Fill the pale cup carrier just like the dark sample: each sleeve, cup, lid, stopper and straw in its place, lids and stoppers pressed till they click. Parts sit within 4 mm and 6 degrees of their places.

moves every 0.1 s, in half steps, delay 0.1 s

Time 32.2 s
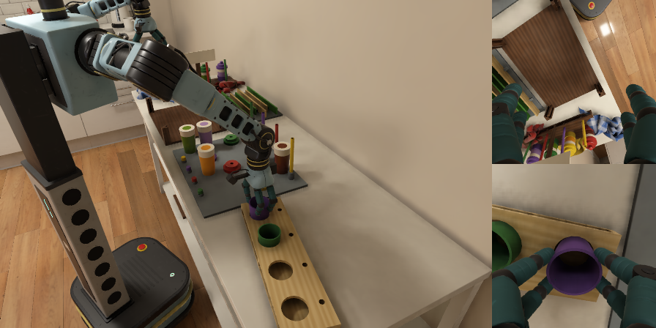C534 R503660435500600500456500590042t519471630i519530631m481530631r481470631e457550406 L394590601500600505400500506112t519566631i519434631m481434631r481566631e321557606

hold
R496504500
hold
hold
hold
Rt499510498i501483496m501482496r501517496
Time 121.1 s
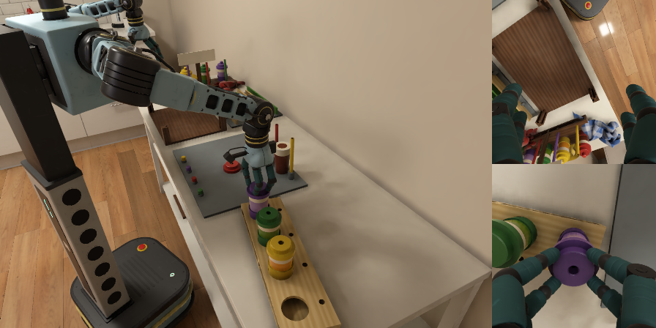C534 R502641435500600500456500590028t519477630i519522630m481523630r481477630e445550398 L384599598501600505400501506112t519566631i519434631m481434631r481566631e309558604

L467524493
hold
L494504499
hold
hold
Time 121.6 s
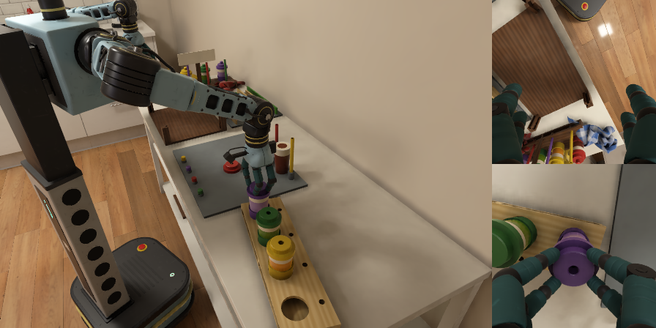C534 R502641435500600500456500590028t519477630i519522630m481523630r481477630e446550398 L380603597500600505400500506112t519566631i519434631m481434631r481566631e305559603

hold
hold
hold
L494500503
hold
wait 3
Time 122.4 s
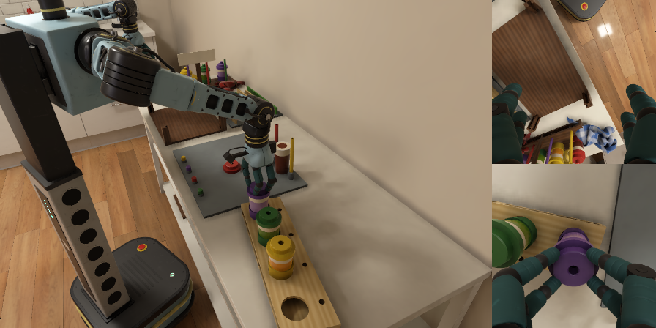C534 R502641435500600500456500590028t519477630i519522630m481523630r481477630e446550398 L380603597500600505400500506112t519566631i519434631m481434631r481566631e304559602

R498506500
R498516500t499512496i500483494m500482494r500518494
R498516500t500504499i500494499m500494499r500506499
Rt500499500i500501500m500501500r500499500
Rt500497500i500503500m500503500r500497500
Rt500496500i500504500m500504500r500496500
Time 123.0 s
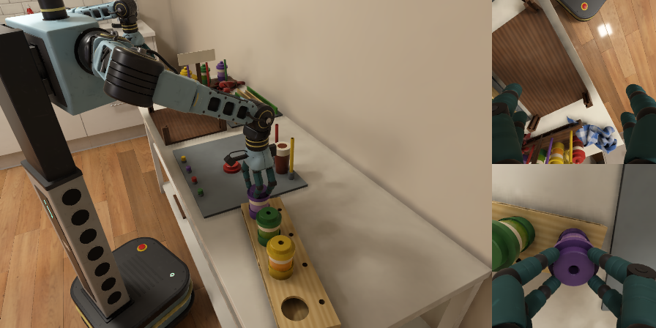C534 R503644435500600500456500590032t519476631i519524631m481525631r481475631e447550399 L380603597500600505400500506112t519566631i519434631m481434631r481566631e304559602

hold
Rt500498500
Ri500502500
R498496498t499496500i500505500m500503500r500496500
R496478500m500504500
R491460507i500504500
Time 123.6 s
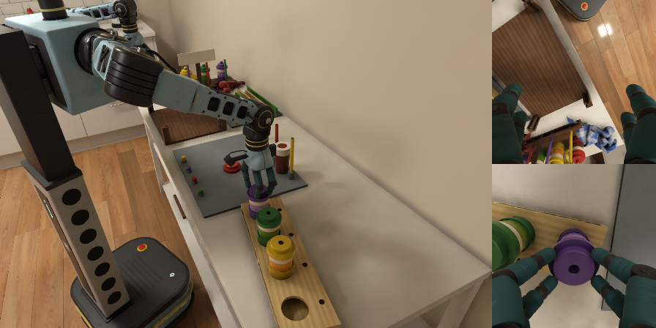C534 R502643435500600500456500590042t519471631i519529631m481529631r481471631e446550399 L380603597500600505400500506112t519566631i519434631m481434631r481566631e304559602

R480454520r500498500e483496492
R468460537t500505500i500495500m500494500r500506500e483498492
R448476563i500496500m500495500r500504500e492500497
R432492583i500492499m500492499r500508499e504498504
R421510598t500503500i500496500m500496500r500504500e519502508
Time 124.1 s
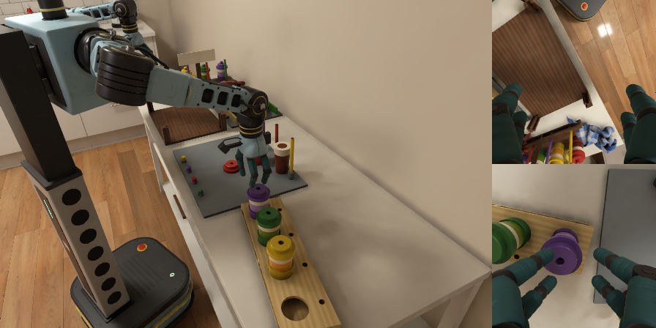C534 R496636442500600500456500590039t518473631i519528631m481527631r481473631e443549397 L380603597500600505400500506112t519566631i519434631m481434631r481566631e304560603

R416520603t500504500i500496500m500496500r500504500e532510515
R414528603i500496501m500496501r500504501
R414532603t500504500
R414532603t500505499i500491498m500491498r500509498
R414532605t500502501i500499500m500499500r500501500
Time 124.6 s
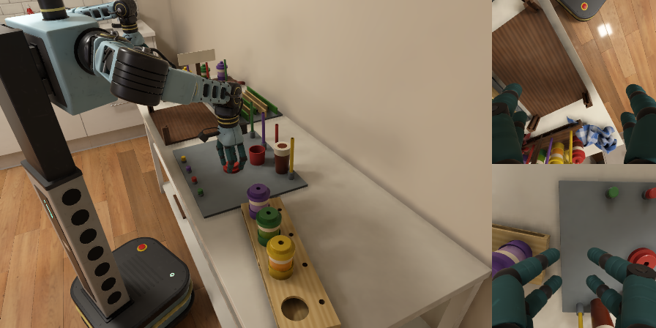C534 R480641464500600499456501590028t518478631i519522631m481522631r481479631e453552403 L380603597500600505400500506112t519566631i519434631m481434631r481566631e304559603

R414532603t500500501
R414532603
R414532603
R414532603
R414532603
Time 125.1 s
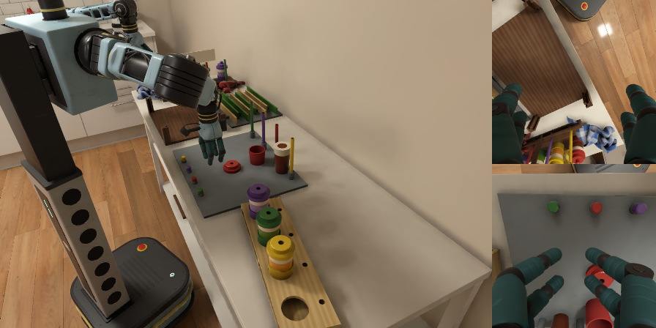C534 R462648486500600499456501590026t518479631i519521631m481521631r481480631e470562420 L380603597500600505400500506112t519566631i519434631m481434631r481566631e304559602

R414532603e555562631
R414532603e544560638
R416532603
R421532594
R428532584
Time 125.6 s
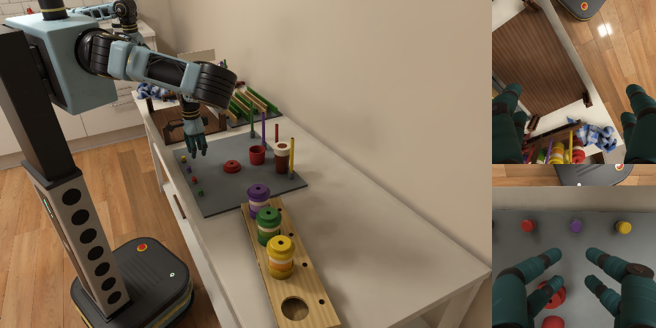C534 R444655508500600499456501590026t518479631i519521631m481521631r481479631e479575448 L380603597500600505400500506112t519566631i519434631m481434631r481566631e304559602

R446532564
R462528544
R480520522
hold
hold
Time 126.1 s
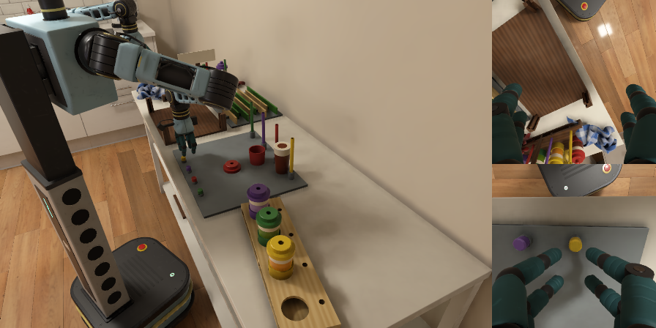C534 R435661520500600500456500590026t518479631i519521631m481521631r481479631e477582461 L380603598500600505400500506112t519566631i519434631m481434631r481566631e304559602

hold
hold
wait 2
R502500496
hold
hold
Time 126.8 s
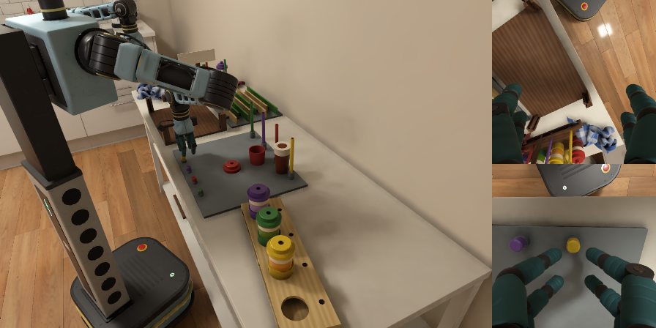C534 R435662520500600500456500590026t518479631i519521631m481521631r481479631e477582460 L380603597500600505400500506112t519566631i519434631m481434631r481566631e304559602

hold
hold
R498516500
R498532498t500506500i500495500m500495500r500505500
R498542498
R500538496t500506500i500495500m500495500r500505500
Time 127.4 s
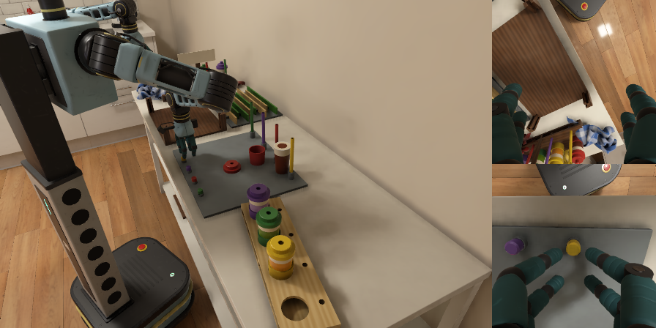C534 R435666520500600500456500590019t518483631i519518631m481518631r481482631e477584461 L380603597500600505400500506112t519566631i519434631m481434631r481566631e304559602

R500524498t500506500i500495500m500495500r500505500
Rt500501500i500499500m500495500r500505500
R498504498m500495500r500505500
Rm500495500r500505500
Rm500495500r500505500
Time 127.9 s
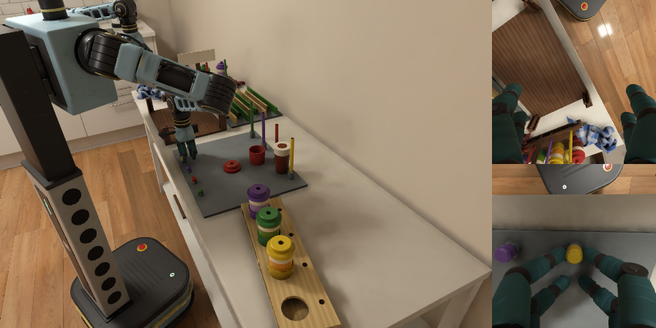C534 R435669520500600500456500590016t518485632i519517631m481511631r481489631e476585462 L380603597500600505400500506112t519566631i519434631m481434631r481566631e304559602

Rm500495500r500505500
Rm500495500r500505500
Rt500504498i500495498m500496498r500504498
Rt500510496i500486495m500489494r500511494
Rt500515493i500478490m500481489r500518489
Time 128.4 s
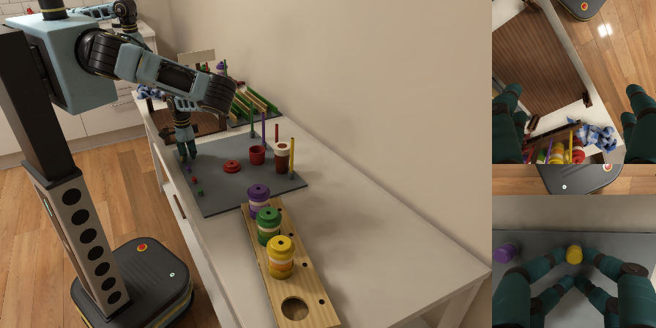C534 R435669520500600500456500590014t518486631i519516631m481506631r481494631e476585461 L380603597500600505400500506112t519566631i519434631m481434631r481566631e304559602

Rt500515493i500477489m500480488r500520488
R500498498m500481489r500519489
R500494498t500514494
R500488500
R500482500
